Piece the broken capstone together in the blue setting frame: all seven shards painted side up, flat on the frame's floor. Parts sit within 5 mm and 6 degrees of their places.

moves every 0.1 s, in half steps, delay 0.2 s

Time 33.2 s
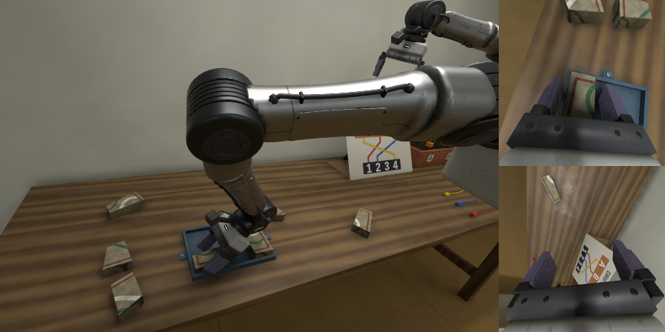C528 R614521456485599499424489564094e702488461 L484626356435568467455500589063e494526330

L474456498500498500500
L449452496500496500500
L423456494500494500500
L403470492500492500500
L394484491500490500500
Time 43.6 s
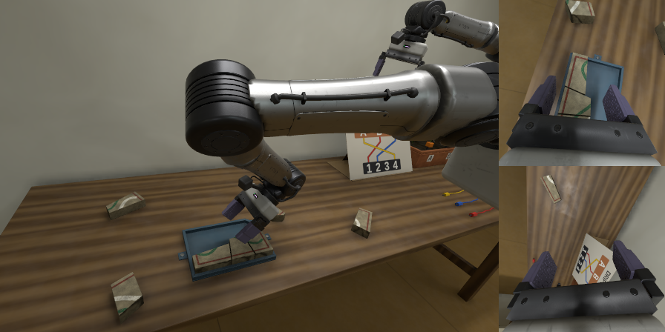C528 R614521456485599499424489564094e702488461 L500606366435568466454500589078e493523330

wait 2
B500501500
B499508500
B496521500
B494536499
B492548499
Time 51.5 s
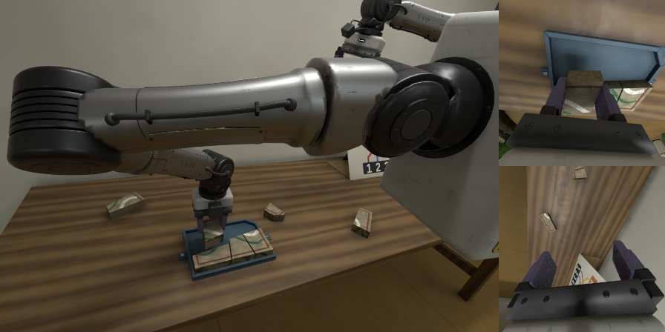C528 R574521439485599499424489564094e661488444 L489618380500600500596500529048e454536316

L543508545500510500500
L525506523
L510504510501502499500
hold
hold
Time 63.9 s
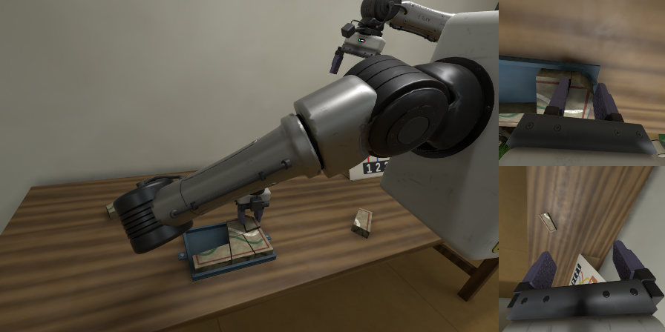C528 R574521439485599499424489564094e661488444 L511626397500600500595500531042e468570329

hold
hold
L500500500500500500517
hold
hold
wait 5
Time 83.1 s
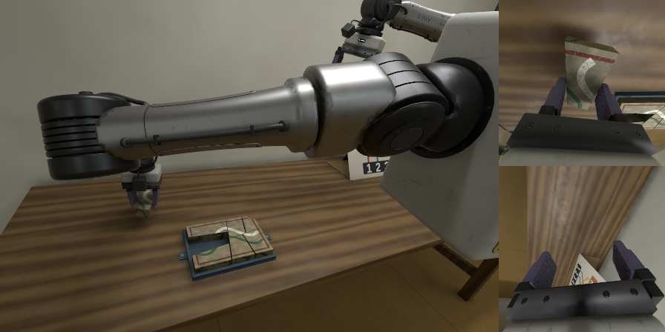C528 R574521439485599499424489564094e661488444 L439615392499600500594500534050e453532320

L587498466501416499500
L585498464499416499500
L584500466499418499500
L585500467501418499500
L585504467501416499500
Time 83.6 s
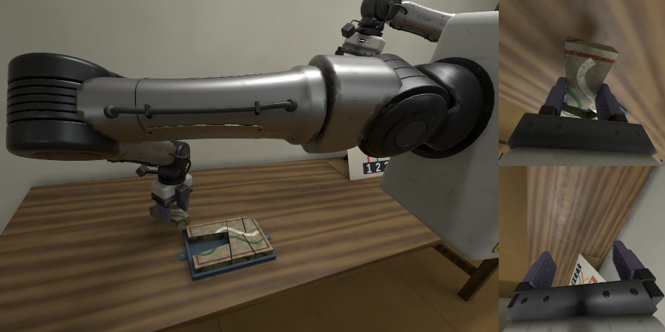C528 R574521439485599499424489564094e661488444 L465616381500600500534500594050e452524315

L584506466500416500500
L577506470500424500500
L564508475500436500500
L545508481499454499500
L527504489499474499500
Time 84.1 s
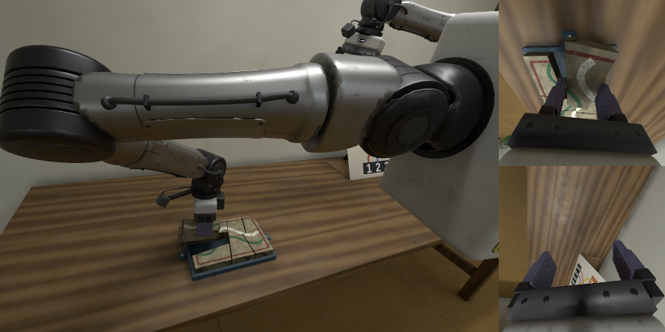C528 R574521439485599499424489564094e661488444 L484618373500600500470499595050e452525314

L510500495500488500500
hold
L500498500
hold
hold
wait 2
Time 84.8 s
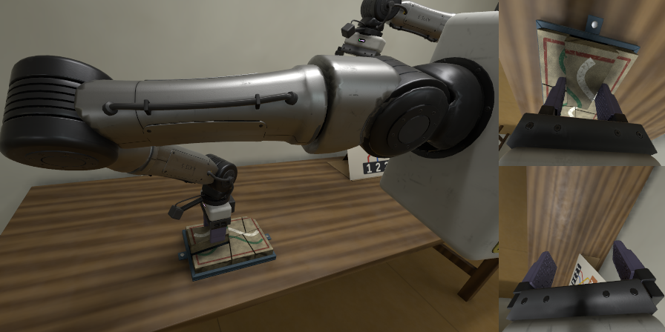C528 R574521439485599499424489564094e661488444 L487618372500600500458500591050e453526314

hold
L497498500
L496500502
L496502502
L497504500
L499506499
L500508500
L501508501
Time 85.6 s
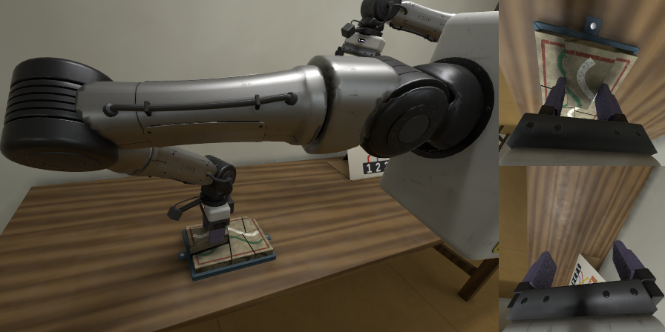C528 R574521439485599499424489564094e661488444 L487620372500600500458500591050e453527314

L503508503
L504506501
L504506501
L504508501
L503508503
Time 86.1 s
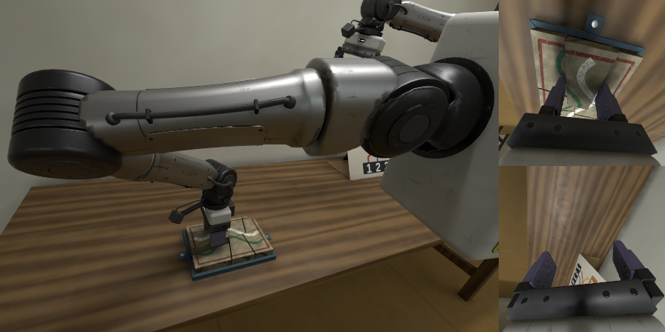C528 R574521439485599499424489564094e661488444 L488623372500600500458500591050e453530314

L501508501
L500508500
L499508499
L499508499
hold
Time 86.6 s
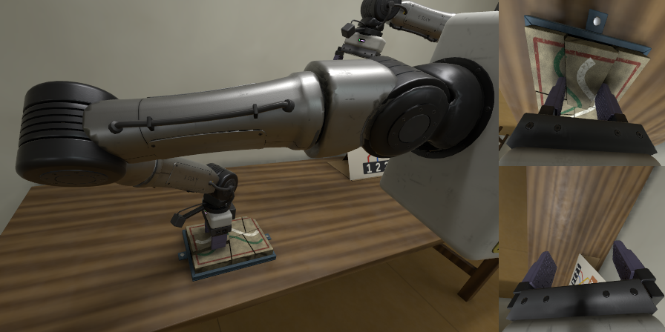C528 R574521439485599499424489564094e661488444 L488625372500600500458500591050e453532315

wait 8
L499502499500500500516
hold
hold
hold
hold
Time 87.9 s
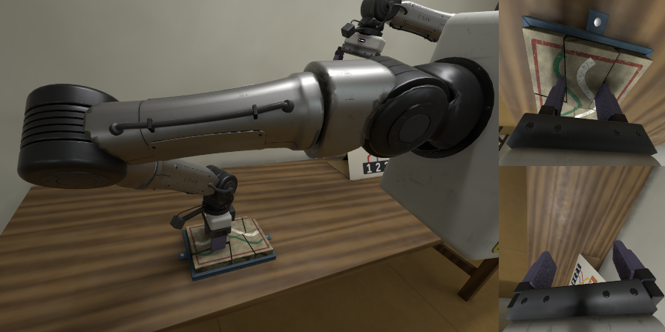C528 R574521439485599499424489564094e661488444 L488626372500600500458500591058e453533315

hold
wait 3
L500490500
L499476499
L491458497
L481444496
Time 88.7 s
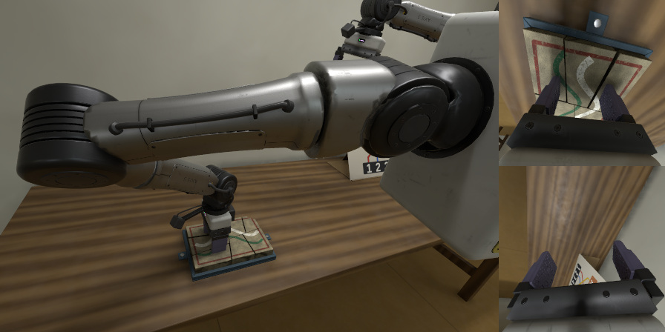C528 R574521439485599499424489564094e661488444 L488625372500600500458500591066e453531314

L467432494
L456426492
L449428488e506408476
L446434488e512420473
L446446488
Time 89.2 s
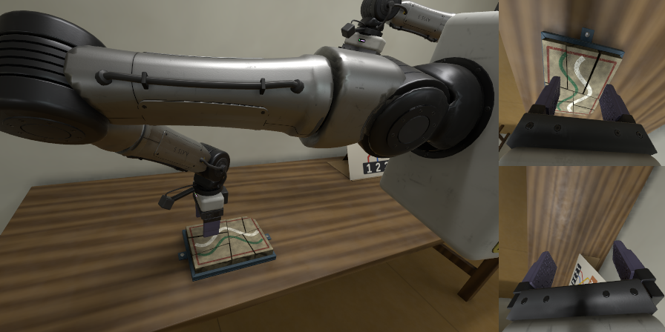C528 R574521439484599499424489564094e661488444 L480607370500600500458500591066e453509310

L447460486
L453476489
L463492493
L477500495
L489502498
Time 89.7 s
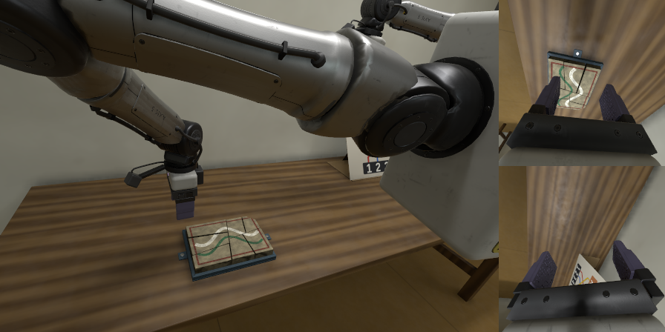C528 R573521439484599499424489564094e661488444 L466596367500600500458500591066e456496306

hold
hold
L501500499
hold
hold
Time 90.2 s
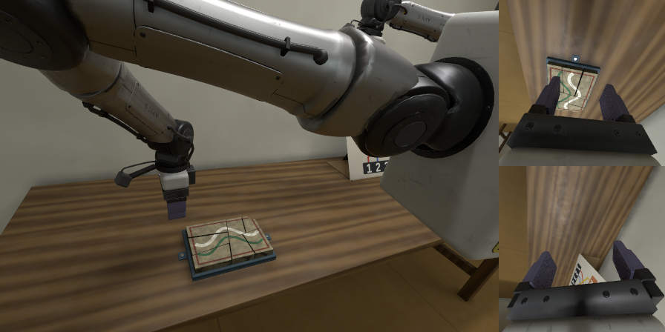C528 R574521439485599499424489564094e661488444 L464596367500600500458500591066e456496306

hold
hold
hold
hold
hold
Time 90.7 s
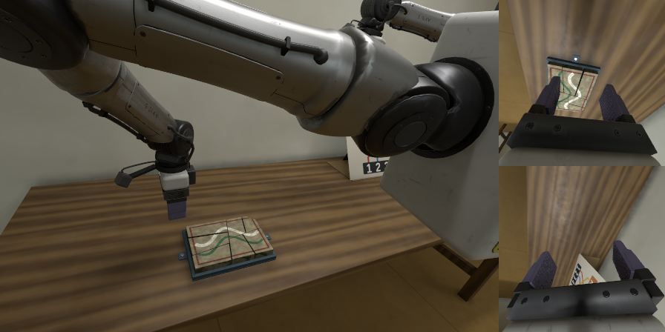C528 R574521439485599499424489564094e661488444 L464596367500600500458500591066e456496306

hold
hold
hold
hold
hold
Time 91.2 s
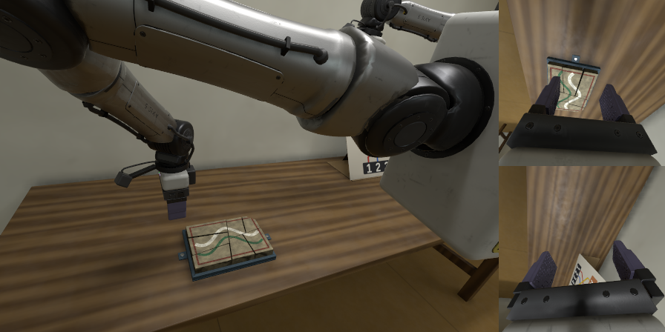C528 R574521439485599499424489564094e661488444 L464596367500600500458500591066e456496306

done
